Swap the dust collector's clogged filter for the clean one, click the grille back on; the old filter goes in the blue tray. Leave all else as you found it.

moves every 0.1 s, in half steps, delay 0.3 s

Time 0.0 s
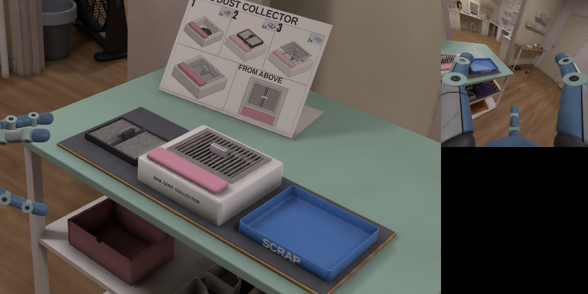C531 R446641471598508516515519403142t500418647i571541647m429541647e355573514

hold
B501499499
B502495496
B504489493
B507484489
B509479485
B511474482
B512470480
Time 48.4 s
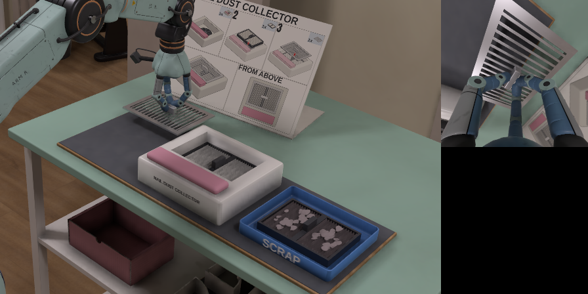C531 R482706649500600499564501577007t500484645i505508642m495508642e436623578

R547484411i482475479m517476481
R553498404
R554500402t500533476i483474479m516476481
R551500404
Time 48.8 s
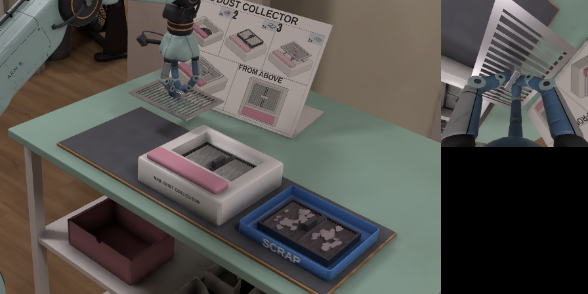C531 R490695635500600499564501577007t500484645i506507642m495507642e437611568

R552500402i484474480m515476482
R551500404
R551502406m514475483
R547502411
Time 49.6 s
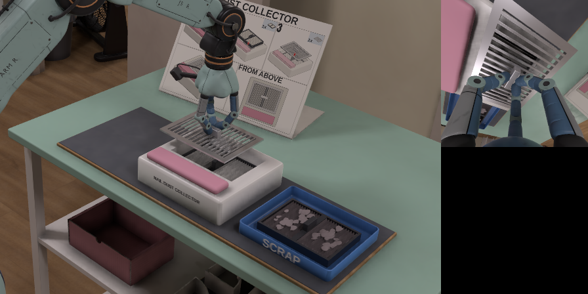C531 R512696594500600500564501577007t500483646i506507642m495507642e444600549

hold
Ri487474482m511475484
hold
hold
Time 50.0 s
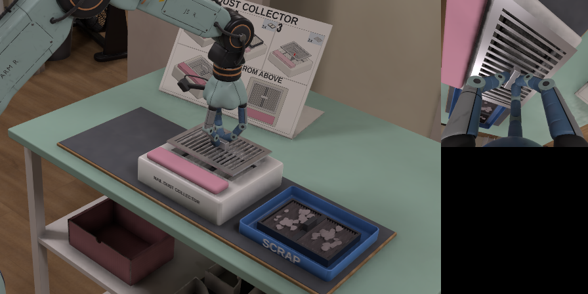C531 R514698590499600499564501577007t500483646i506506643m494507642e446601548

R500504500
R500510500500502498500
R500512500
R498512500t500535473
R500512500
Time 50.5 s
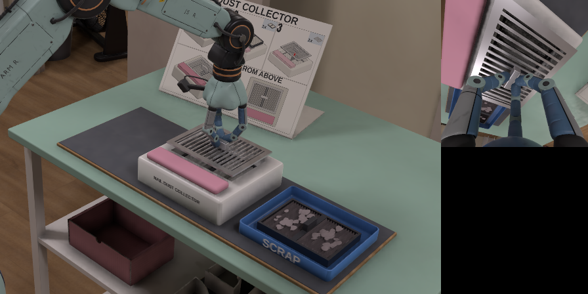C531 R514699590500600499564501577007t500483646i506506643m494506642e446601548

R500512500
R500510500
R500510500
R500512500
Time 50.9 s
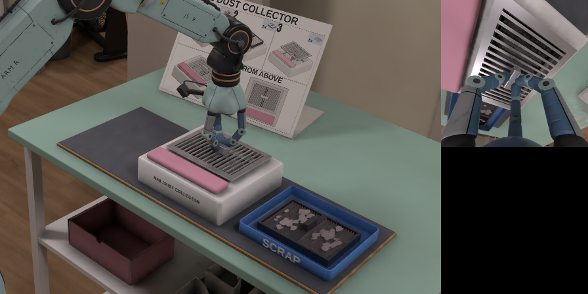C531 R514702590500600499564501577007t500483645i506506643m494506642e446602549

R500518500
R500524500
R500530498t500533480i473482473m526482474
R500530498
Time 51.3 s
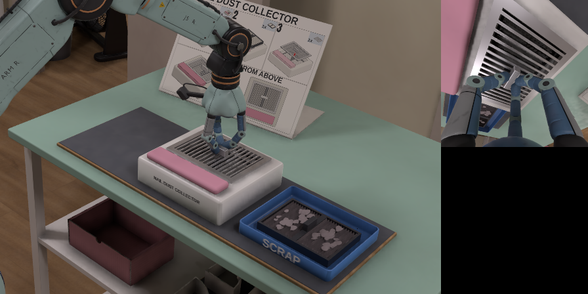C531 R514703590501600499564500577007t500483645i506506642m494506642e446602549

R500528500
R500522502t500531480
R500514502
R501508502
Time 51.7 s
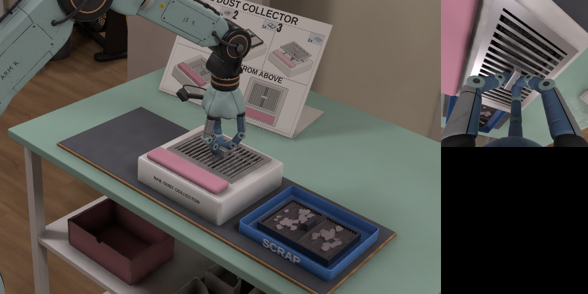C531 R514703590501600499564500577007t500484645i505507642m495507641e447602549

R501500502
R501496502
R501494502500500500500
hold
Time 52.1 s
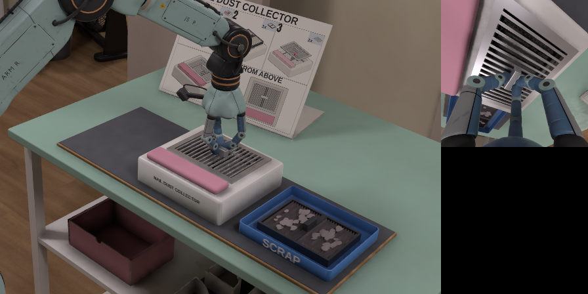C531 R514703590500600499564501577007t500484645i505507642m495508642e447602549

R500494502
hold
hold
hold
Rt500517492i485489489m514489489
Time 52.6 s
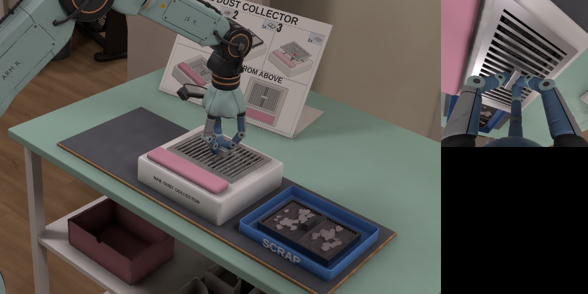C531 R514703590500600498564501577007t500484645i505507642m495508642e447602549

Rt500499500i499500500m501500500
Rt500498500i502501500m498501500
Rt500496500i503502500m497502500
R500498500t500490500i512506501m489505501
Rt500480500i520509503m481509503
Rt500485501i520508503m481508504
Rt500493501i515505502m486505503
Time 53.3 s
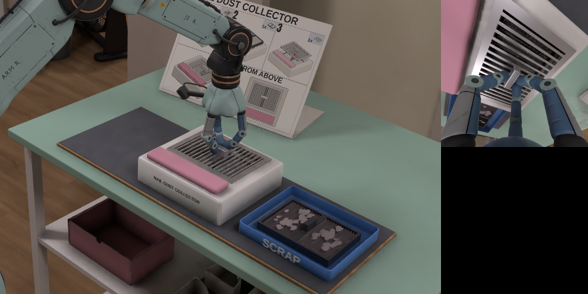C531 R514702590500600499564501577014t500479646i508509643m492509642e446602549

Rm492502501
hold
Rm497501500
Ri501500500
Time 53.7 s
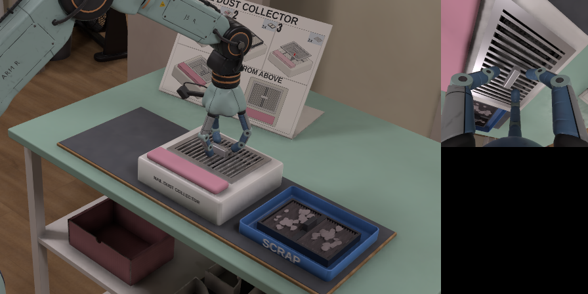C531 R514702590500600499564501577052t500464647i528517646m472517646e446602549

hold
hold
R500488500t500488500i511506500m490506500
R500474500t500483500i515509500m485508500
R500452500503500497500
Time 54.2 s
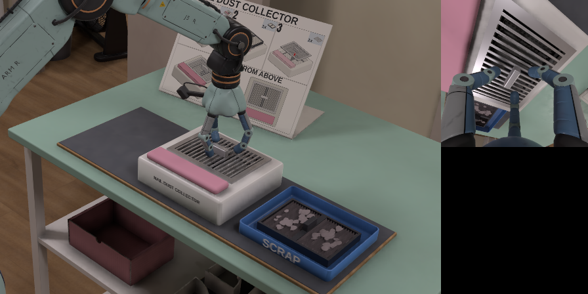C531 R514702590500600499564501577055t500464647i530518646m469518646e446602549

R499434498506500491500
R495432497510500484500m497502500
R495438497517500475500
R493442496519500472500
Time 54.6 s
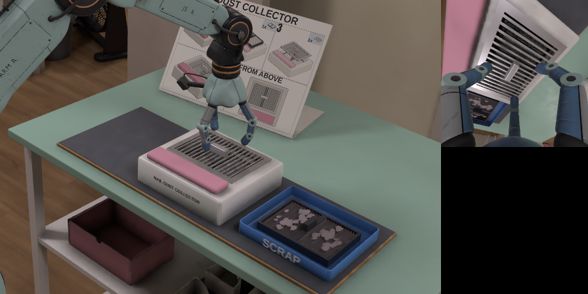C531 R514692590503600501564497577087t500448647i544526646m455526647e443597546

R493444494519500472500
R493446494519500472500
R491448494518500471500
R489446493518500471500
